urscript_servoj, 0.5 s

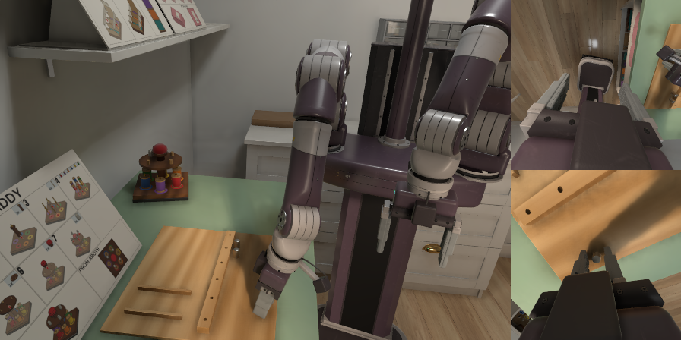R joints -6 35 48 72 -29 31 124, 460 -199 805, 0 -25 -97, -100 3 0, 31. L joints -21 15 24 99 0 41 21, 410 56 982, 0 0 -100, 0 -100 0, 94. Torso joints 711. Base. Camera 1037 -24 1377, -86 -31 -41, -36 93 4
servoj([-0.1129, 0.6100, 0.8325, 1.2489, -0.5018, 0.5374, 2.1607]) # right
rq_move(170) # right
servoj([-0.3651, 0.2649, 0.4256, 1.7352, -0.0008, 0.7160, 0.3656]) # left
rq_move(0) # left
set_torso([0.711])
set_base([0.000, 0.000, 0.0000])

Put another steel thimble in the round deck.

servoj([-0.1131, 0.6079, 0.8299, 1.2507, -0.4974, 0.5413, 2.1561]) # right
rq_move(254) # right
